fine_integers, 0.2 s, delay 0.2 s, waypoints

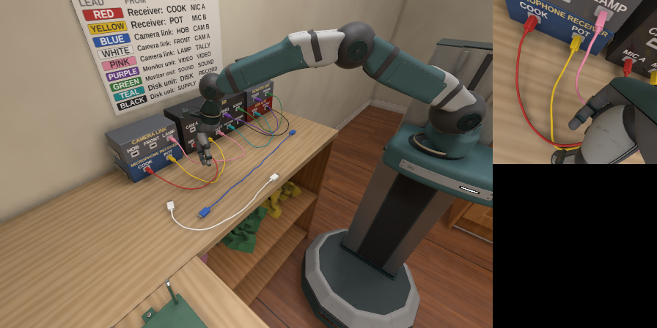R 493 -528 86, 29 44 -85, -21 -83 -51, 19, tips 16 23 125, 15 70 125, 7 43 74. Base. Camera 844 -32 540, -58 -53 -62, -67 74 0
49301,-52837,8573,-25872,3843,-3201,1873,1559,2298,12481,1547,7023,12548,652,4319,7398,0,0,0

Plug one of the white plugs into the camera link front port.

55652,-52876,8544,-28016,-4634,-1760,1938,1579,2308,12387,1538,7073,12473,647,4327,7396,-9,0,-4
